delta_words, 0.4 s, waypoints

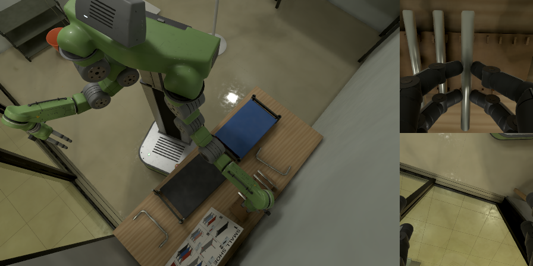R -683 1064 359, 0 100 0, 92 0 -39, 126, tips 18 -74 147, 18 74 147, -18 74 147, -18 -74 147. L 302 1245 68, 0 100 0, -71 0 -70, 6, tips 18 11 146, 18 -11 146, -18 -11 145, -18 11 145. Base. Camera 1303, 3 94 35, 100 -3 0

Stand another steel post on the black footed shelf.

R right 0 tipaway 0 L up 8 tipaway 0 close 6t500483492i500525487m500524488r500477488 B500500500
